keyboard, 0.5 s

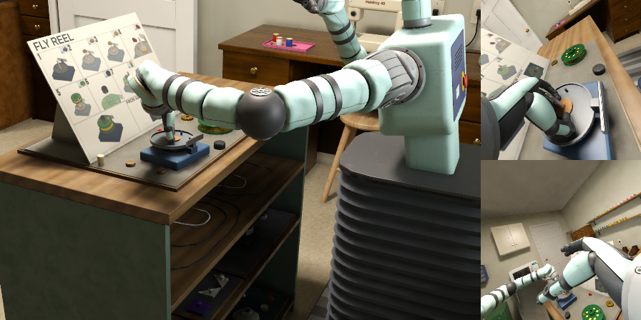R 163 269 1651, -9 14 -99, -92 -40 3, 81, tips 13 -10 103, 18 89 104, 3 90 105. L -141 544 1351, 18 98 4, 9 2 -100, 17, tips 14 -18 91, 14 -59 92, 5 -37 55. Camera 601, 1 40 92, 100 -3 0

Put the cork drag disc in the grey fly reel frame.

L> z6 thumb 0 5 1 index -1 -9 1
